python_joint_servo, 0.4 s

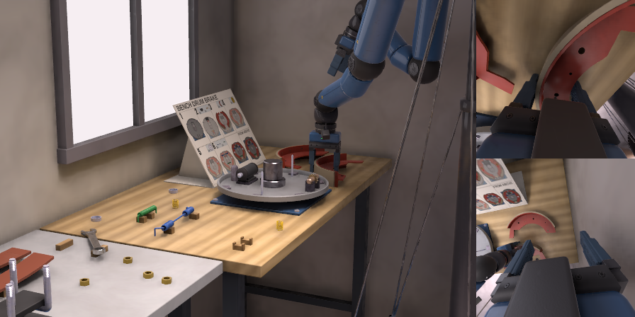R joints 31 -2 130 13 -106 -25, 427 -370 1092, 42 0 -91, 0 -100 0, 94. L joints -49 22 47 0 -69 -32, 381 -126 801, 0 0 -100, -99 -15 0, 67. Torso joints 830. Base. Camera -416 2200 1412, 42 -88 -23, -90 -43 0
right.servo_j([0.548, -0.037, 2.266, 0.230, -1.849, -0.438])
right.gripper.move(0.094)
left.servo_j([-0.851, 0.391, 0.813, -0.006, -1.205, -0.563])
left.gripper.move(0.067)
torso.move(0.830)
base.move(0.000, 0.000, 0.000)

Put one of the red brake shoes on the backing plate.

right.servo_j([0.548, -0.038, 2.268, 0.230, -1.849, -0.438])
left.servo_j([-0.850, 0.375, 0.867, -0.002, -1.244, -0.569])
left.gripper.move(0.054)
